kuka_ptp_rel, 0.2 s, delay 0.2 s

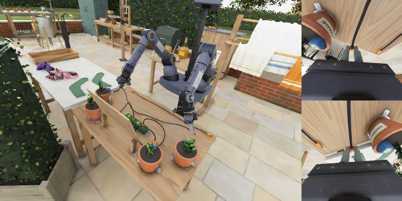R joints -3 46 -13 89 -51 49 -49, 539 -355 125, 6 -44 -90, 97 -17 15, 14. L joints -12 49 -29 88 -37 43 -54, 539 364 125, 5 45 -89, -95 -24 -18, 14. Torso joints 531. Base. Camera 1210 541 759, -64 -51 -57, -66 74 8

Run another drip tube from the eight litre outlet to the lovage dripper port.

R: PTP_REL {A1 0.65, A2 -2.94, A3 3.05, A4 -0.67, A5 5.44, A6 0.60, A7 0.34}
R: GRIP(0.0)
L: PTP_REL {A1 3.61, A2 -4.28, A3 3.21, A4 -1.22, A5 5.14, A6 0.71, A7 -2.34}
L: GRIP(0.2)
